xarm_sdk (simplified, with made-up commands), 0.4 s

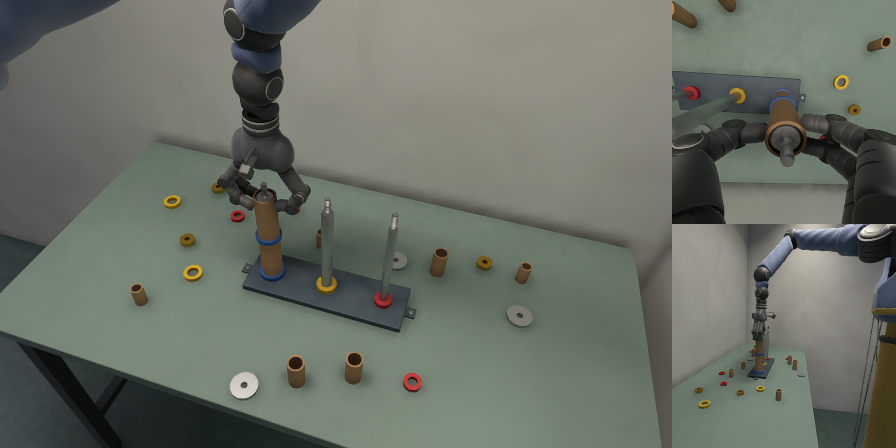R 256 -737 213, 3 2 -100, 87 49 3, 35, tips 0 -29 157, 15 27 159, -15 28 159. Base. Camera -330 -358 859, 51 -49 -71, -68 -74 2
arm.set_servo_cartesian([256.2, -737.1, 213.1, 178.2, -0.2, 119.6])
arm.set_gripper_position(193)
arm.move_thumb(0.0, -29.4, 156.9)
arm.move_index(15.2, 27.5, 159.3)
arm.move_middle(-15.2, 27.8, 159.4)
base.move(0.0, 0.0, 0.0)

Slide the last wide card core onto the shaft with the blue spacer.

arm.set_servo_cartesian([256.8, -737.2, 208.8, 178.3, -0.2, 119.6])
arm.set_gripper_position(233)
arm.move_thumb(0.0, -33.0, 156.8)
arm.move_index(15.2, 30.6, 159.3)
arm.move_middle(-15.2, 31.1, 159.3)
